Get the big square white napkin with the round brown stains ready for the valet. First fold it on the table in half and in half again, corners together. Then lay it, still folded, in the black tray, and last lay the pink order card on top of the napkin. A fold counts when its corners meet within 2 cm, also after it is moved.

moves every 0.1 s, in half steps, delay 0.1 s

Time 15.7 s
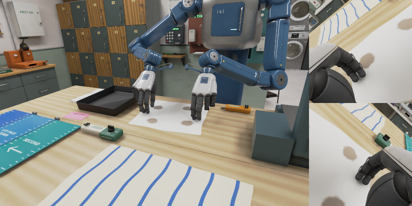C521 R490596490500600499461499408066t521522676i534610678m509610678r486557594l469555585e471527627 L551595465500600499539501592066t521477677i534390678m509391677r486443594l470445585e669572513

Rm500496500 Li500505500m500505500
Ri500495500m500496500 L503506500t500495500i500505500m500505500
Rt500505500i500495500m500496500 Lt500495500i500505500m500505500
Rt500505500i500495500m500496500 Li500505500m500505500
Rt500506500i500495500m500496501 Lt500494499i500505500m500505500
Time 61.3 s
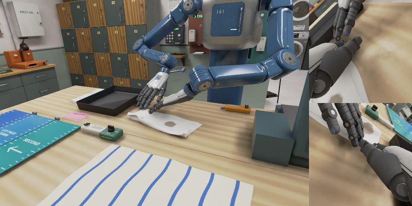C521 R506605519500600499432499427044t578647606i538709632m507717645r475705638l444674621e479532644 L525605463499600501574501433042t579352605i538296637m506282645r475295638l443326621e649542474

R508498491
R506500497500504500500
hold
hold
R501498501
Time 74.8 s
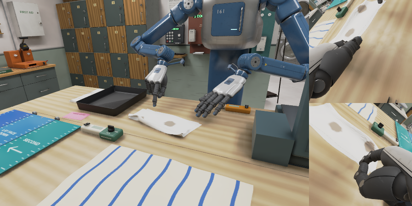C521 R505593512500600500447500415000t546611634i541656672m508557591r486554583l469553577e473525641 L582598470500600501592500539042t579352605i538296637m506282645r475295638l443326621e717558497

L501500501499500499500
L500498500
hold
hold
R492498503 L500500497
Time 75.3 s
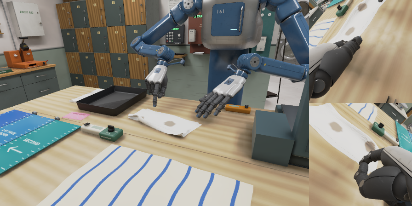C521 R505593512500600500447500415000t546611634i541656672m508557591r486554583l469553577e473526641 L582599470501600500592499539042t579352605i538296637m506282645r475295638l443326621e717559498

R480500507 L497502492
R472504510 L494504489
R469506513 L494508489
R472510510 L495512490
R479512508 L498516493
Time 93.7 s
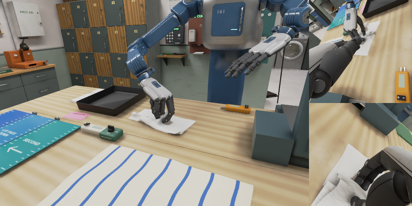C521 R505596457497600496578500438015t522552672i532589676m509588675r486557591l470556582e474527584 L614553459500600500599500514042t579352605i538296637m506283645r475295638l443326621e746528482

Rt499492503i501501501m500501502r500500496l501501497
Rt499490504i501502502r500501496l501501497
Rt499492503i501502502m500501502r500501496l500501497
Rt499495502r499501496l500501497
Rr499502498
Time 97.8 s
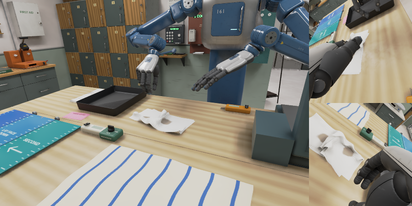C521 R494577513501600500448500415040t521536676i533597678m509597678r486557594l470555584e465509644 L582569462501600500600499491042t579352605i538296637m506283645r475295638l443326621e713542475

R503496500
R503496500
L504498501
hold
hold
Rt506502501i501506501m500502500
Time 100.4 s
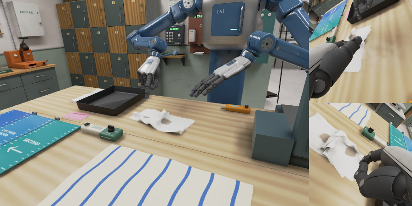C521 R496581511501600500447501415000t547611634i541656672m507557591r486553584l469553578e467514642 L578577461501600501600499498042t579352605i538296637m506283645r475295638l443326621e712545477

R520534475 L463584490499480501500
R519532482 L470572494497482503500e472538537
R516526488 L480554498497488503500e480530531
R511524491 L490540499496494502500
R508524494 L494532497
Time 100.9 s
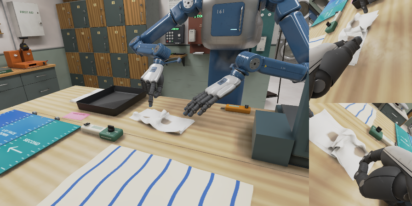C521 R500590505500600500448500415000t547611634i541656672m507557591r486554584l469553578e471525636 L569595459501600501599499513042t579352605i538296637m506283645r475295638l443326621e705554485

R506528497 L497532500
R504530498 L500532500
R501522501 L501524501
hold
R503500503
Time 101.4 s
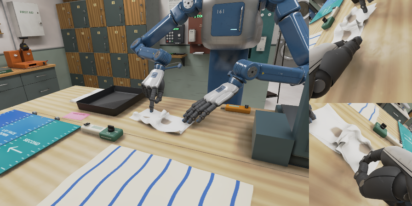C521 R500597504500600500448500415000t547611634i541656672m507557591r486554584l469553578e474529635 L568603458501600500599499513042t579352605i538296637m506283645r475295638l443326621e704556488

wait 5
R503496500
hold
hold
R504498501
hold
hold
hold
L503500500
hold
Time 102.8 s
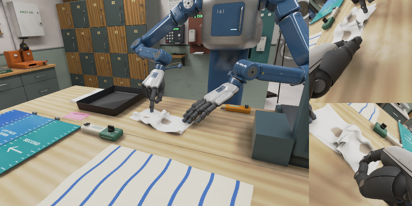C521 R501597504500600500448500415000t547611634i541656672m507557591r486554584l469553578e474529635 L568603458500600500599500513042t579352605i538296637m506283645r475295638l443326621e704557488

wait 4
R503500500 L503500503
L501502501
R501500501 L501502501
hold
L504500501500498500500
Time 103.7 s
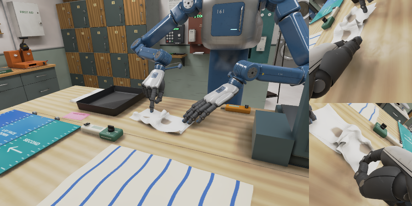C521 R501597504500600500448500415000t547611634i541656672m507557591r486554584l469553578e474529635 L568604458500600500599500513042t579352605i538296637m506282645r475295638l443326621e704557488

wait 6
L501500501
hold
hold
Ri501500501
Lm499501501
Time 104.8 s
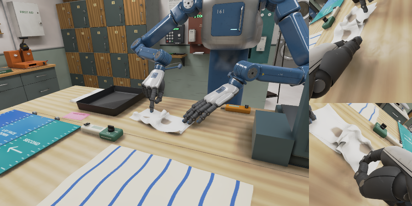C521 R501597504500600500448500415000t547611634i541656672m507557591r486554584l469553578e474529635 L568604459500600500599500514042t579352605i538296637m506282644r475295638l443326621e704557489

Ri500499501
Ri500499500
hold
Lm500501502
hold
Lm500502502
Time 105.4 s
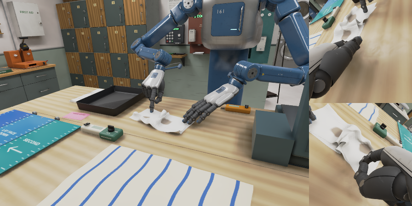C521 R501597504500600499448499415000t547611634i541657672m507557591r486554584l469553578e474529636 L568604459500600500599500514042t579352605i538296637m506281644r475295638l443326621e704557489

R503498500i499498500
hold
hold
L503498500
hold
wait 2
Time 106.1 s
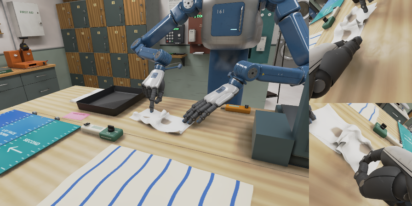C521 R501597504500600500448500415000t547611634i541656672m507557591r486554584l469553578e474529635 L568604458500600500599500514042t579352605i538296637m506282645r475295638l443326621e704557489

Ri500500501 L504498498
R500498503 L508498497
L511500494
R499498504 L512500492
R497498503 L517500491
R496498504i500499500 L518500489
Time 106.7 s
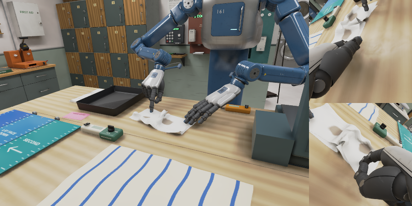C521 R500597504500600500448500415000t547611634i541656673m507557591r486554584l469553578e474529636 L570604457500600500599500514042t579352605i538296637m506282645r475295638l443326621e706556488

R496498504 L519498488
R497498503 L519498488
R497498503 L518500489
R497498503 L515500489
R497498503 L515500489
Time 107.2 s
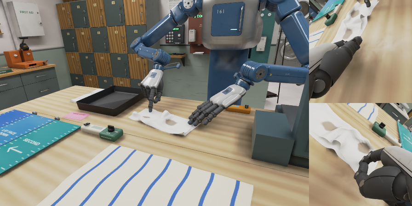C521 R499597505500600500448500415000t547611634i541656673m507557591r486554584l469553578e473528637 L574604454500600500599500514042t579352605i538296637m506282644r475295638l443326621e709555488

R499498501 L515498489
R500498503 L512498492
R500498503 L510500495
L507500498
Ri499500500
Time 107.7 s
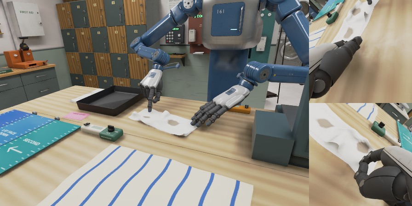C521 R498597505500600500448500415000t547611634i541656673m507557591r486554584l469553578e473527637 L577604451500600500599500514042t579352605i538296637m507282644r475295638l443326621e712554487

hold
Ri499500499 Lm499502503
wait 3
Ri501500501 L501500501501500499500m499502502
R503500500
Lm499502502
hold
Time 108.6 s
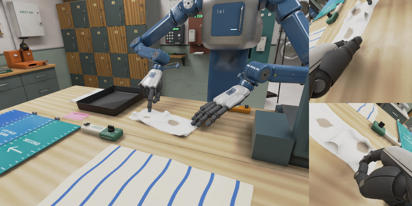C521 R498597505500600500448500415000t547611634i541656672m507557591r486554584l469553578e473527637 L577604451499600500599501514042t579352605i538296637m506282645r475295638l443326621e712554487

hold
R499498501
R494498503
R489500503 Lm500502502
R489498503
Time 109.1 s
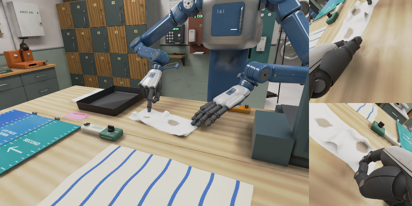C521 R497597506500600500448500415000t547611634i542656672m507557591r486554584l469553578e473527638 L577604451499600500599501514042t579352605i538296637m506282645r475295638l443326621e712554487

R487498505i499500500
R486500504 L503498500
R489498503e494492497
R493498502e494494495
hold
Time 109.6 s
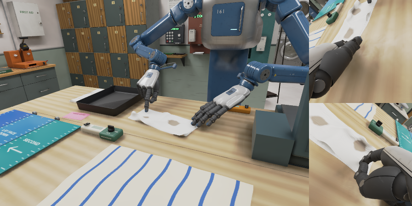C521 R493597506500600500448500415000t547611634i541656672m507557591r486554584l469553578e471524639 L577604451500600500599500514042t579352605i538296637m506282645r475295638l443326621e712553487

Ri499499500
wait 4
R500498503 Lm500502502
R499498504
R496498504
R495498506
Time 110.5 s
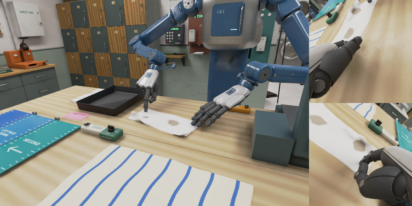C521 R493597507500600500448500415000t547611634i541656672m507557591r486554584l469553578e471523639 L577604451500600500599500514042t579352605i538296637m506282645r475295638l443326621e712554487

R495498506
hold
R500500503
Ri500500501
R501498501
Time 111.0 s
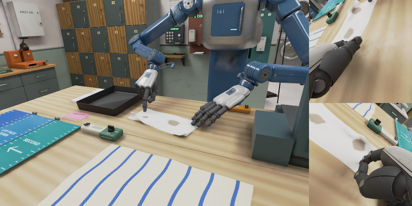C521 R491597507500600500448500415000t547611634i541656672m507557591r486554584l469553578e470522640 L577604451500600500599500514042t579352605i538296637m506282645r475295638l443326621e712554487

hold
hold
R504484498i499499500 L499484501
R508470491 L492470503
R517470472 L472470507m500500501
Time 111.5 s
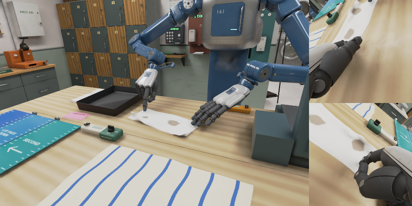C521 R491596507500600500448500415000t547611634i540655673m507557591r486554584l469553578e470521640 L577602451500600500599500514041t579352605i538296637m506284646r475295638l443326621e712553487

R528482455i501501499 L453484514m500498499
R537492439 L436494517
R541494432 L427496518m500500499
R539498436 L432498519m500499498
R534498445e524536435 L443498515m500500499
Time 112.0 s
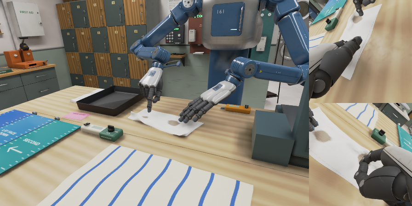C521 R499592493500600500448501415000t547611634i541656672m507557591r486554584l469553578e474531627 L561600455501600501599499514042t579352605i538296637m506283646r475295638l443326621e698555485

R525506463e516524455 L464506513
R516512482 L482514508
R508520494 L493520505
R504520498 L499520501
R503514500 L501512501
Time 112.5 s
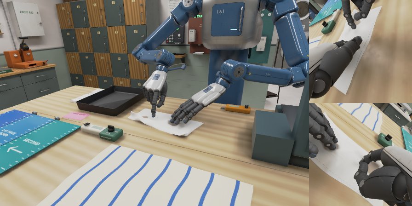C521 R503596485500600501448501415000t547611634i541656672m507557591r486554584l469553578e478538617 L554603457501600500599499514042t579352605i538296637m506282645r475295638l443326621e689557486

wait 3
Ri500499501
hold
hold
Ri499500500 Lm500501501
L503500500
hold
R501498501
L503500503m500501502
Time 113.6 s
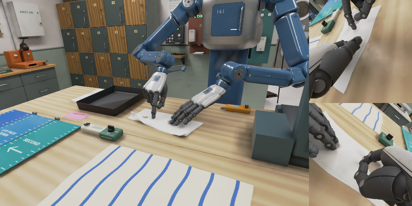C521 R503597485500600500448500415000t547611634i540656672m507557591r486554584l469553578e478538618 L553604457500600500599500514042t579352605i538296637m506282644r475295638l443326621e690558486

hold
Ri500499500
hold
hold
R506498500 L499500501
R507498498 L497500503m500502502
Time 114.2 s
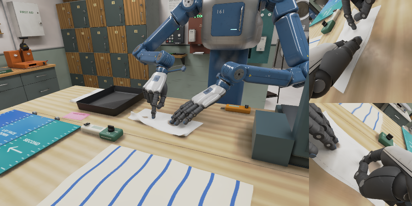C521 R503597485500600500448500415000t547611634i541656672m507557591r486554584l469553578e478538618 L553604458499600500599501514042t579352605i538296637m506282644r475295638l443326621e690558487

R510498495i501500500 L495500506
R511498494 L495498509
R511498494 L495500509
R511498494 L493500507
R511498497 L493500507
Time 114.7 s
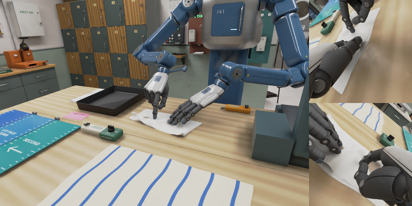C521 R505597484500600500448500415000t547611634i541656672m507557591r486554584l469553578e479540616 L552604459499600500599501514042t579352605i538296637m506282645r475295638l443326621e689559487

R508498497 L495498506
hold
R503498500 L501500501
hold
hold
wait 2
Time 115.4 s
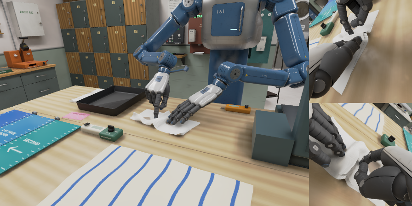C521 R506597483500600500448500415000t547611634i541656672m507557591r486554584l469553578e480541615 L550604460499600500599501514042t579352605i538296637m506282645r475295638l443326621e687559487

L501498501m501501502
Ri499500500
hold
Lm501502501
Lm501501500
Ri500500501 Lm501502501
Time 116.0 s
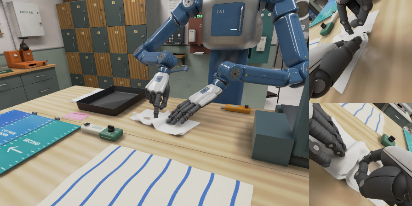C521 R506597483500600500448500415000t547611634i540656672m507557591r486554584l469553578e480541615 L550604460499600500599501514042t579352605i538296637m506282645r475295638l443326621e687559487

R506498500 L500498503
R508498497 L497498506
R511498494 L493498507
R512498492i501499500 L492498509
R513498495 L492498509
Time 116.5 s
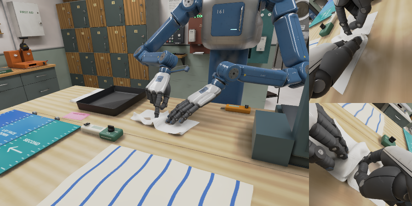C521 R507597482500600500447500415000t547611634i540657673m507557591r486554584l469553578e481541614 L549604461500600500599500514041t579352605i538296637m506283645r475295638l443326621e686559487

R511498497 L493500507
Ri501499499 Lm500500501
hold
R503498500
hold
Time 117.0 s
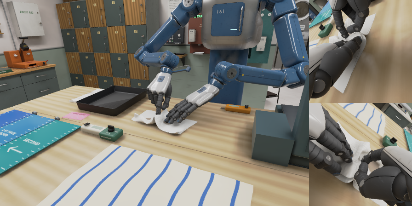C521 R509597481500600500448500415000t547611634i541655672m507557591r486554584l469553578e482542612 L548604462499600500599501514042t579352605i538296637m506282645r475295638l443326621e685559488

hold
hold
R500484503i500501501 L503484500
R499470504 L506470500
R497462503 L507462498
R499464501 L510464498m500500499
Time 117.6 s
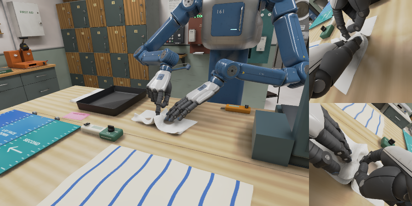C521 R508594482500600500448500415000t547611634i542656673m507557591r486554584l469553578e481541612 L548601462500600500599500514042t579352605i538296637m506283646r475295638l443326621e685559487

R500462497500496500500 L521460498
R500458494500490500500e482478487 L535454500m500499499
R499448489500486500500e476470481 L552442502
R499438486500482500500 L564432504
R498434485500480500500 L569428501
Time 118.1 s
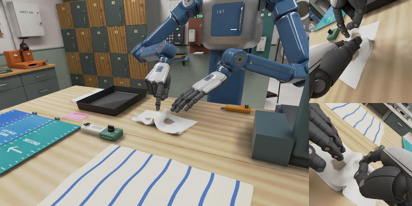C521 R507582480500600500454500411000t547611634i541656673m507557591r486554584l469553578e477536611 L557588461500600499599500514042t579352605i538296637m506282645r475295638l443326621e690556484

R498438487500482500500 L565432503
R498452490500486500500 L552446502
R498466493500490500500 L537462504
R500482494501494499500 L520480502
R501492499 L507492501
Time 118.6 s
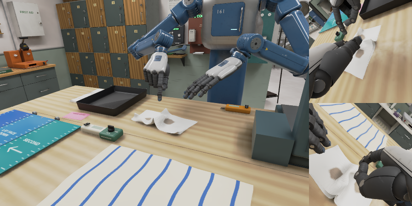C521 R506570477499600500467500406000t547611634i541656673m507557591r486554584l469553578e472530608 L570575462499600500599501514042t579352605i538296637m506282645r475295638l443326621e703551481

hold
hold
hold
Rt500491511i498499500m500499505
Rt496461534i496497502m500498530r500500501
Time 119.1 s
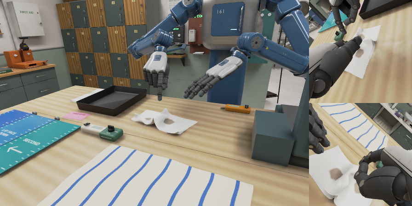C521 R506570477500600500467500406000t547611634i541656673m507557591r486554584l469553578e471529607 L570574462500600500599500514042t579352605i538296637m506282645r475295638l443326621e703551480

Rt487422544i494494504m500536574r500501505l501500502
Rt481393528i494494504m501582576l501501504
Rt481423509m502579547r500503507
Rt487453495m501548510r500502505l501500502
Rt493481495m501523500r500502504l501500502
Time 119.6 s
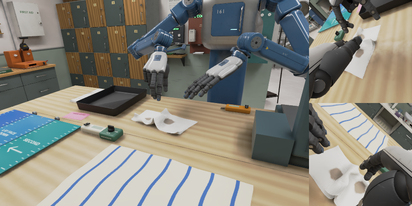C521 R506570477500600500467500406122t526498679i534649677m509632678r486556591l470554581e471529607 L570575462500600500599500514042t579352605i538296637m506282645r475295638l443326621e703551480

Rr500501502
Rl500501502
Rt500505501i500496501m500499500l500501502
R501500499499496501500t500509502i500492502m500495500 L507494501
R501500496499490501500t500511501i500490501m500492500 L516490501
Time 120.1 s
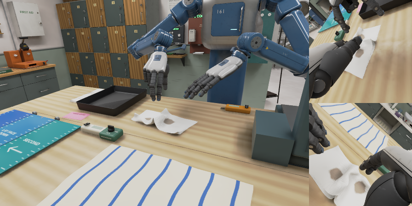C521 R506570477500600500468500405136t521488676i533646678m509647678r486557594l469555584e471529607 L570574462500600500599500514042t579352605i538296637m506282645r475295638l443326621e703551480

R502502491500482500500t500511500i500490500m500490500 L527486500
R502502486499472499500t500511500i500490500m500490500 L535482500
R503502481497466500500t500510500i500491500m500489500 L541478499
R502504480499466501500t500510500i500490500m500489500 L545476498
R503504481500464500500t500511500i500490500m500489500 L547476499
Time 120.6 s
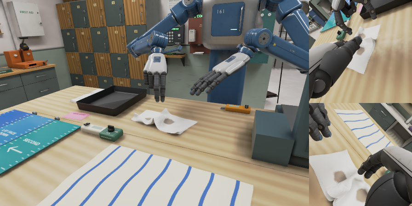C521 R506571473499600500490499401103t522506677i533629678m509631678r486557594l469555585e470527607 L578570461500600500599500514042t579352605i538296637m506282645r475295638l443326621e709549480

R502504480499464499500t500511500i500490500m500490500 L547478499
R501504482499464499500t500510500i500490500m500490500 L547478499
R501504482499464499500t500509500i500490500m500490500 L547476499
R502504480497464500500t500509500i500489500m500489500 L547474499
R502504480496464499500t500508500i500495500m500489500 L547478499
